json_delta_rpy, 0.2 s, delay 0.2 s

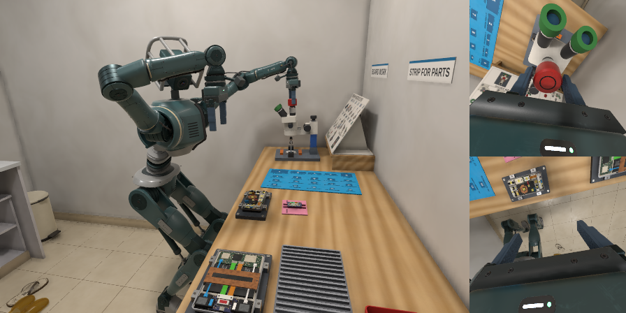R 337 -343 332, 0 0 -100, 0 -100 0, 110. L 550 396 325, 4 1 -100, -23 97 0, 58. Base. Camera 600 -1190 484, -23 93 -29, 97 23 -5

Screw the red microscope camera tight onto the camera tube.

{"left": {"rotation": {"roll": -0.8, "pitch": 0.1, "yaw": 22.7}}}
